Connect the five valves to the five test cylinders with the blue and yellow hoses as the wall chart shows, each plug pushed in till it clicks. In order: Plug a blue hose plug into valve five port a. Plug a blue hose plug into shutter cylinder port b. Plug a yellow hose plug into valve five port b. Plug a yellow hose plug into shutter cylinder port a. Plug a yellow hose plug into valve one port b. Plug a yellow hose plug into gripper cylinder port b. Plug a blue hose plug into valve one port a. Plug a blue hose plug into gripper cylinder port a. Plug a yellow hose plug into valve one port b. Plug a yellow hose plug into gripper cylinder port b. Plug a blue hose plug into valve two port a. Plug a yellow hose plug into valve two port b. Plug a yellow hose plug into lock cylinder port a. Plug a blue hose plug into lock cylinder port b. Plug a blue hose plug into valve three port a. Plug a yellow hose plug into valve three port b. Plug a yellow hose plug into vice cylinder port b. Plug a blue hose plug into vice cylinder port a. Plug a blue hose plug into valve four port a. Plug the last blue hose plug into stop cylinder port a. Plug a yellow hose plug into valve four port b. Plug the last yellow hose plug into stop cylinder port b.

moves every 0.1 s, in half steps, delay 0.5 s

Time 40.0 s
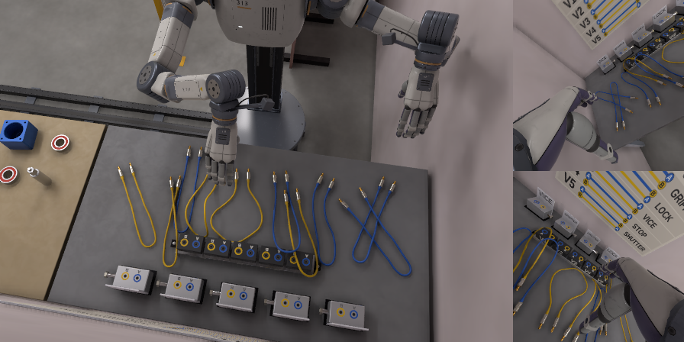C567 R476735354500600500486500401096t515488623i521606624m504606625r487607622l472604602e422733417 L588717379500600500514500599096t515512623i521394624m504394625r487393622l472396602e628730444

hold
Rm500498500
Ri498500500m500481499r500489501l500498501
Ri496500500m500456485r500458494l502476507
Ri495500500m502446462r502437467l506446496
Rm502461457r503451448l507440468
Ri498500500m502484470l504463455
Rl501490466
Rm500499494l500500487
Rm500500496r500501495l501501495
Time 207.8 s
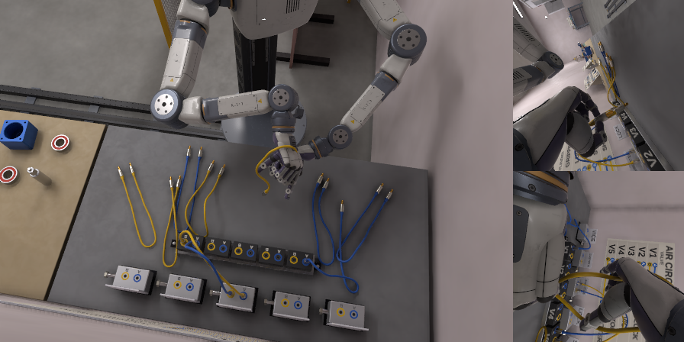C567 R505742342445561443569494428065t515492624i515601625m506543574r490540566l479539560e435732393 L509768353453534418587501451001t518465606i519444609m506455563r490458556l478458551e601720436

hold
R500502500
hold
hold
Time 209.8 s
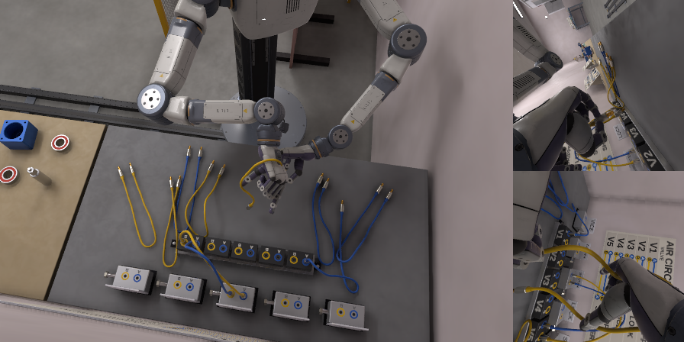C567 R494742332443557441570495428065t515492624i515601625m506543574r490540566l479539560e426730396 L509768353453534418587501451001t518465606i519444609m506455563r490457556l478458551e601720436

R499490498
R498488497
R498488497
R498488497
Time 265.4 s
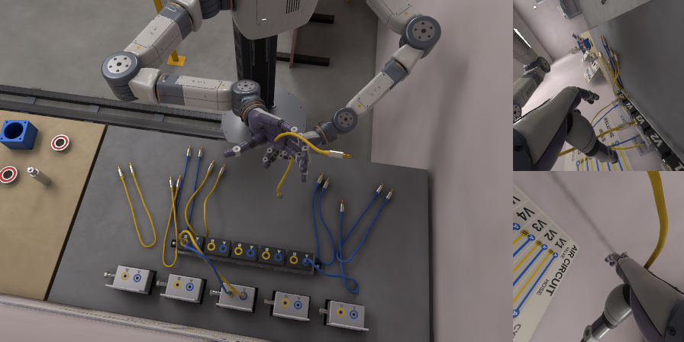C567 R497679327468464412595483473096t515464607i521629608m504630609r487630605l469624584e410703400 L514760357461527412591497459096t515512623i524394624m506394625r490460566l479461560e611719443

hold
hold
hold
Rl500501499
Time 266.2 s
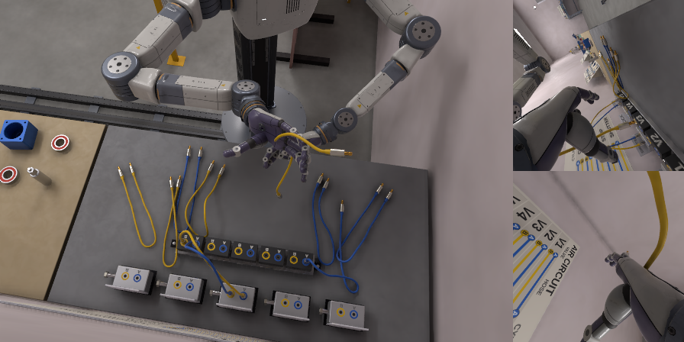C567 R497679327468464412595483473096t515464607i521629608m504630609r487630605l470624585e410703400 L514760357461527412591497459096t515512623i524394624m506394625r490460566l479461560e611719443

Rl500499500
hold
hold
Rl500499502
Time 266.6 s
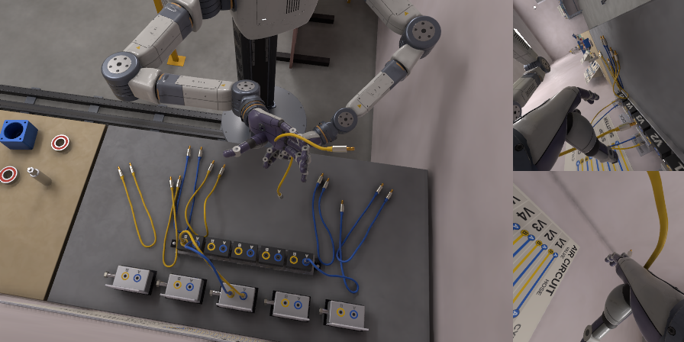C567 R497679327468464412595483473096t515464607i521629608m504630609r487630605l469625584e410703400 L514760357461527412591497459096t515512623i524394624m506394625r490460566l479461560e611719443

hold
hold
Rl500501499
hold
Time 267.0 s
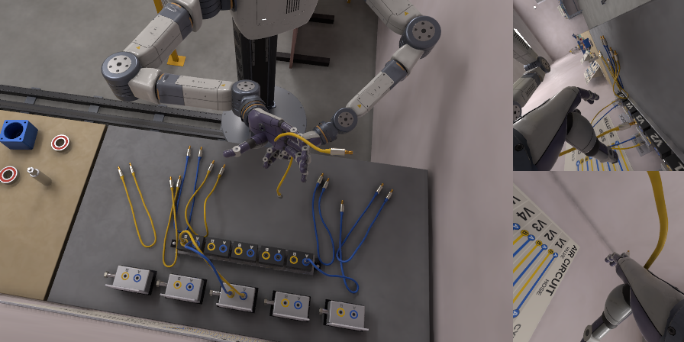C567 R497679327468464412595483473096t515464607i521629608m504630609r487630605l470624584e410703400 L514760357461527412591497459096t515512623i524394624m506394625r490460566l479461560e611719443

Rl500502498
hold
Rl500501499
hold
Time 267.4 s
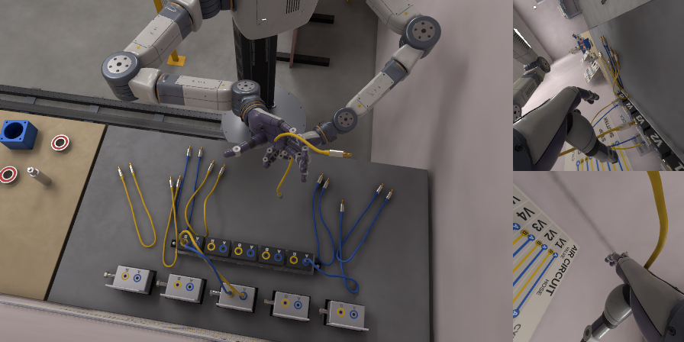C567 R497679327468464412595483473096t515464607i521629608m504630609r487630605l470623586e410703400 L514760357461527412591497459096t515512623i524394624m506394625r490460566l479461560e611719443

hold
L497502488498498501500t500485502i500508501m500509500
L491506475496494500500t500482502i500512501m500512500
Rl500500501 L486510462493490500500t500484501i500513500m500512500
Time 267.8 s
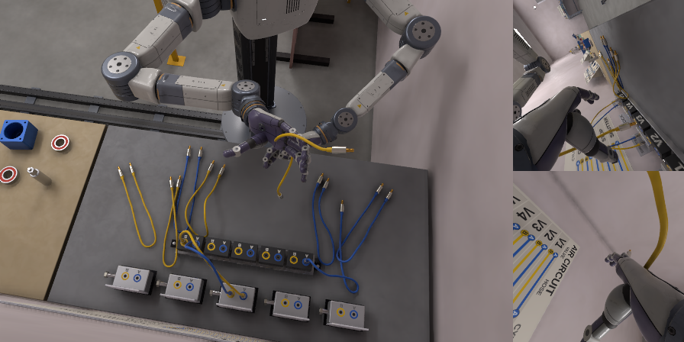C567 R497679327468464412595483473096t515464607i521629608m504630609r487630605l469625584e410703400 L514760357461527412591497459096t515512623i524394624m506394625r490460566l479461560e611719443

L483512457493488500500t500488500i500511500m500512500
L484510456494492501500t499488500i500512500m500512500
L487508463496496500500t500494500i500512500m500512500
L490504473t500496500i500505500m500510500
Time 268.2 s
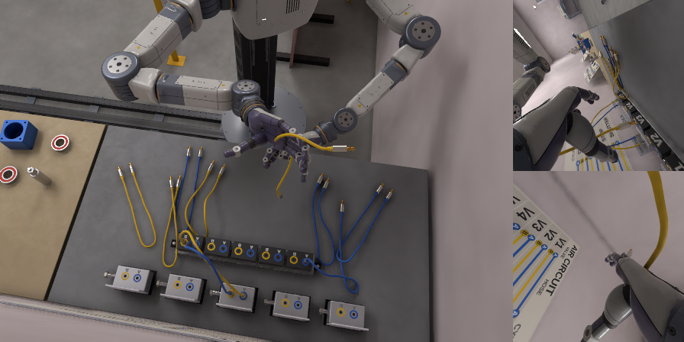C567 R497679327468464412595483473096t515464607i521629608m504630609r487630605l469625583e410703400 L514760356462526411591497460096t515508623i524397625m506396625r490460566l479461560e610719442

L493504481t500497500i500505500m500505500
L495502489t500498500i500502500m500501500
L500502496t501488498i499508499m500505499r500499498l500500498
Lt500497500i500502500m500503500r500499500l500500499
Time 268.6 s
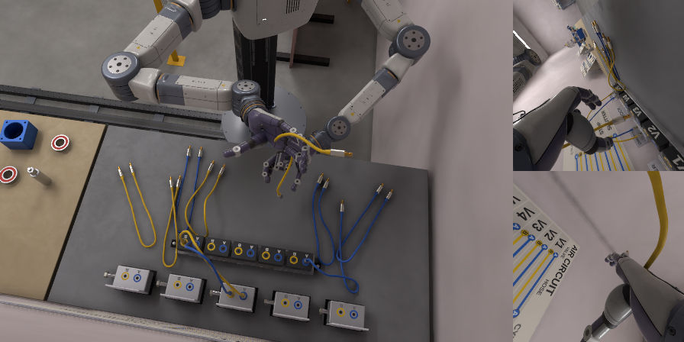C567 R497679327468464412595483473096t515464607i521629608m504630609r487630605l470624584e410703400 L511762348468522408594496466060t515489625i524414625m506413625r490460566l479461560e604725439

Lt500489498i499506499m500507498r500500498l500500499
Lt499498501i500504501m500504501r500500501l500500501
Lm500504501
Lt500499501i501504500m500503501
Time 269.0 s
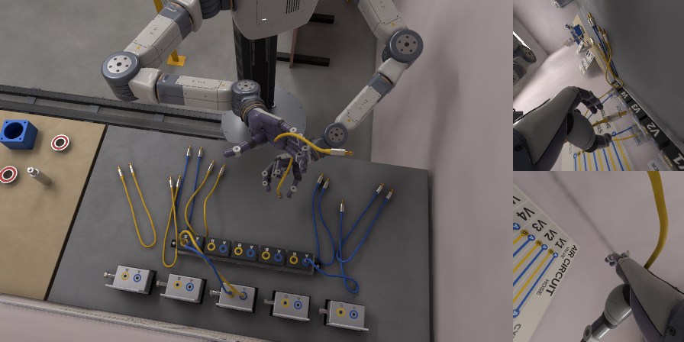C567 R497679327468464412595482473096t515464607i521629608m504630609r487630605l470624584e410703400 L510763343468521408594495467047t515484625i524422625m506422625r490460566l479461560e600726437

Lt500496500i500506500m500505500
Rl500499501 Lt500495500i500506500m500505500
Lt500495500i500505500m500505500
Rl500499501 Lt500496500i500506500m500505500
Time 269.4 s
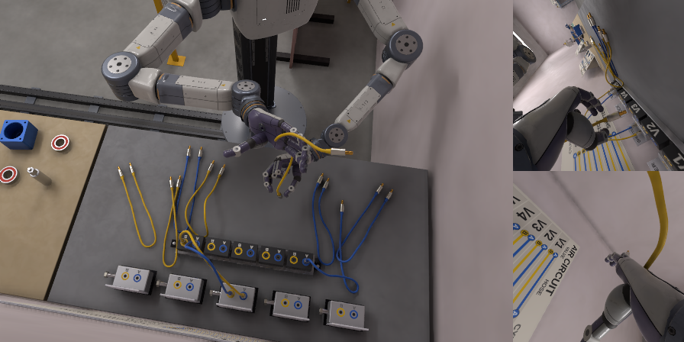C567 R497679327468464412595483473096t515464607i521629608m504630609r487630605l470624584e410703400 L510763343468521408594495467031t515474623i523429625m506428624r490460565l479461558e600726437

Lt500496500i500506500m500505500
Rl500501499 Lt500496500i500506500m500505500
Lt500495500i500506500m500505500
Lt500495500i500506500m500505500
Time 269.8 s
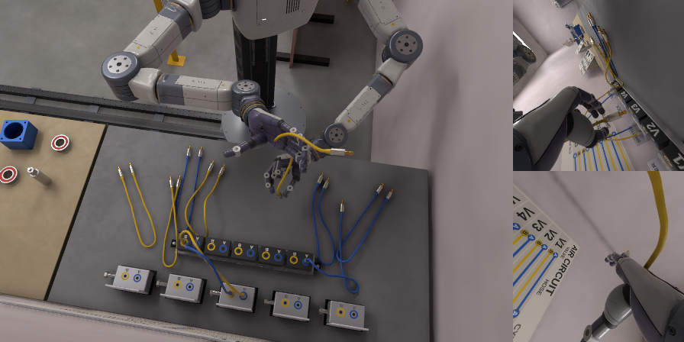C567 R497679327468464412595483473096t515464607i521629608m504630609r487630605l470624584e410703400 L510763343468521408594495467023t515472624i524435626m506433625r490460566l479461559e600726437

Lt500495500i500506500m500506500
Lt500500499i500503500m500506500
Lt500500499m500506499
Li499501499m500507499
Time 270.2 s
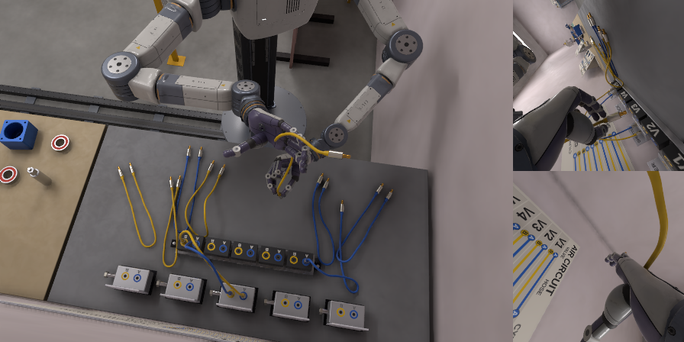C567 R497679327468464412595483473096t515464607i521629608m504630609r487630605l470623585e410703400 L510763343468521408594495467011t515467625i524442626m506440626r490460566l479461559e600726437

Lt500496499i500500499m500505499
Lt502481494i498510496m499507495r500500498l500500499
Lt503472489i497514494m499510493r500500497l501500497
Lt502476492i497510496m499508495r500500497
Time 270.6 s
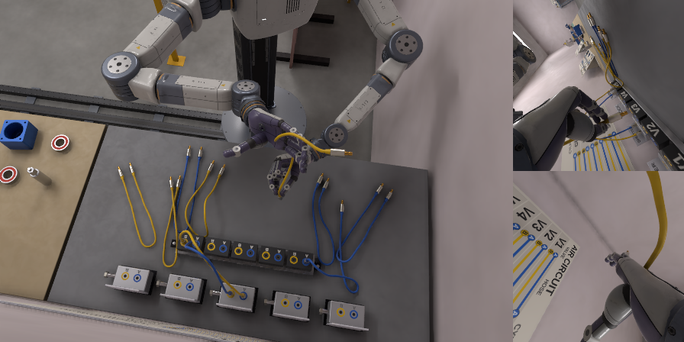C567 R497679327468464412595483473096t515464607i521629608m504630609r487630605l470624584e410703400 L510763343468521408594495467004t515465625i524446627m506445626r490460566l479461559e600726437

Lt502480494i497506498m499507497r500500497l501499497
Lt502486496i499499500m498505498r500500497
Lm499505498r500500497l500500498
Lt502486495i499501499m499507497r500499498l500499498
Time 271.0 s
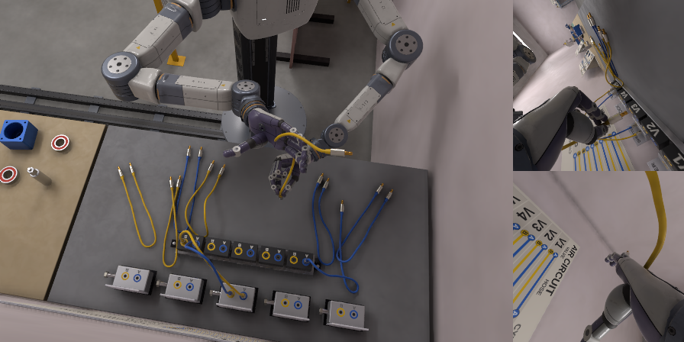C567 R497679327468464412595483473096t515464607i521629608m504630609r487630605l470624584e410703400 L510763343468521408594495467002t515467625i523451625m506450626r490460565l478461559e600726437

Rl500499500 Lt501488496m500506497
Rl500499501 Lt501491497i500501500m500505498
Rl500499501 Lr500500501l500500501
Rl500500501
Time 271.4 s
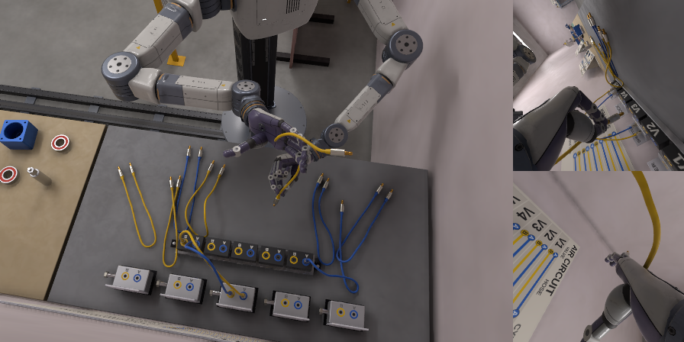C567 R497679327468464412595483473096t515464607i521629608m504630609r487630605l470624584e410703400 L510763343468521408594495467000t515464625i522457623m506450625r490460561l479460555e600726437

Ll500501502
Rl500501499
Lr500500501
hold
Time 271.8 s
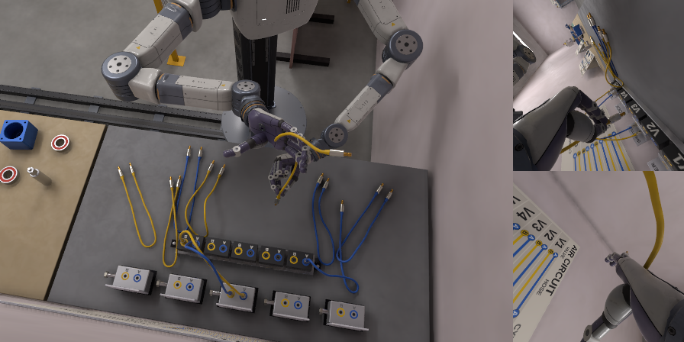C567 R497679327468464412595483473096t515464607i521629608m504630609r487630605l470623585e410703400 L510763343468521408594495467000t515464625i523455624m506449625r490459559l479459553e600726437

Rl500501499
hold
hold
hold
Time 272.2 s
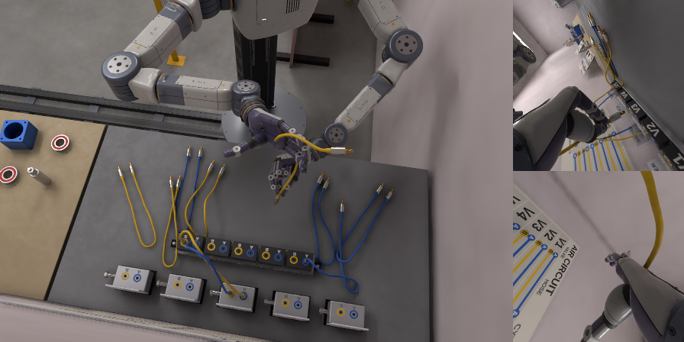C567 R497679327468464412595483473096t515464607i521629608m504630609r487630605l470624585e410703400 L510763343468521408594495467000t515464625i523455624m506450626r490459561l478460555e600726437

hold
hold
hold
R498498485
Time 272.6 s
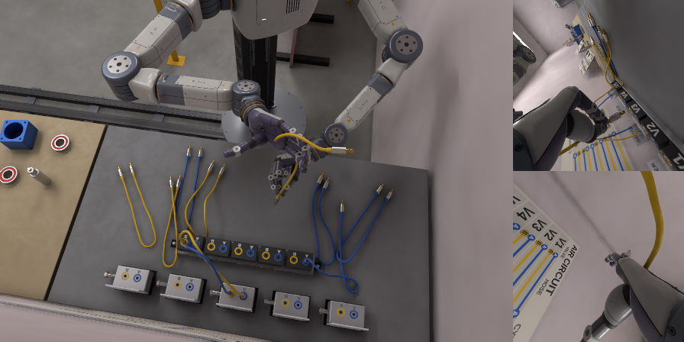C567 R497679327468464412595483473096t515464607i521629608m504630609r487630605l469625584e410703400 L510763343468521408594495467000t515464625i523455624m506450626r490459561l478460556e600726437

R494498471
R491498454
R491498447e505494497
R492496449l500500501
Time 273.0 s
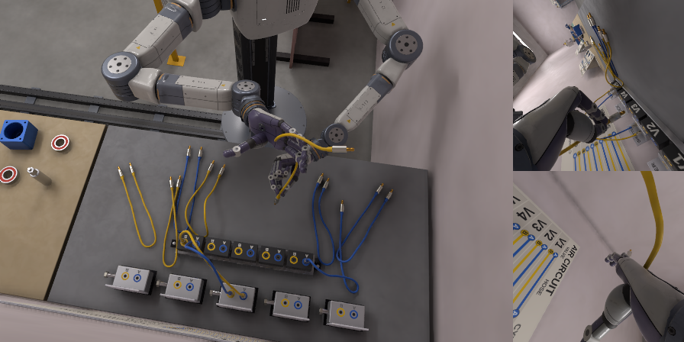C567 R497679327468464412595483473096t515464607i521629608m504630609r487630605l469625584e410703400 L510763343468521408594495467000t515464625i523455624m506450626r490459561l478460556e600726437

R493496458
R494498468
R494498475
hold
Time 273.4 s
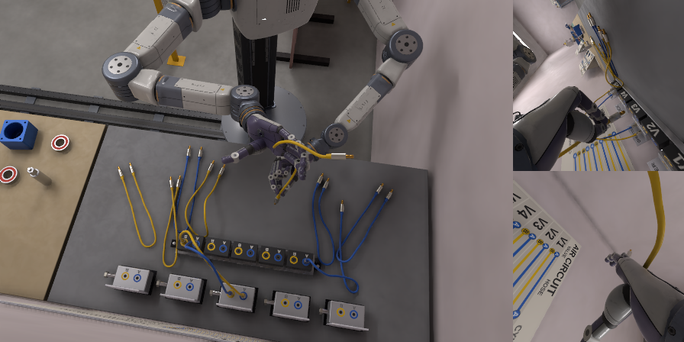C567 R496678322468464412595482473096t515464607i521629608m504630609r487630605l469625584e411703399 L510763343468521408594495467000t515464625i523455624m506450626r490459561l478460556e600726437

hold
hold
hold
hold
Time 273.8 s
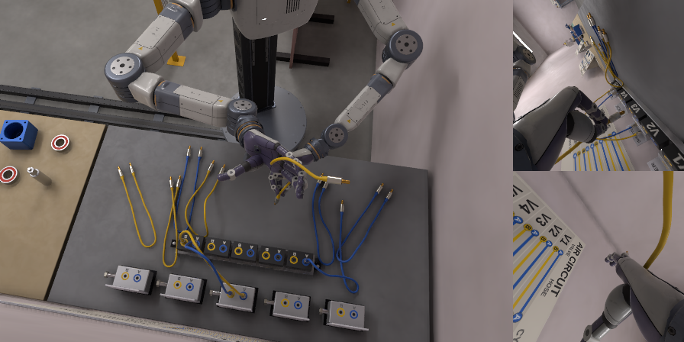C567 R494678313468464412595482473096t515464607i521629608m504630609r487630605l470624584e413703398 L510763343468521408594495467000t515464625i523455624m506449626r490459561l478460556e600726437

R499498498
R499492498
R499488498
R499486498
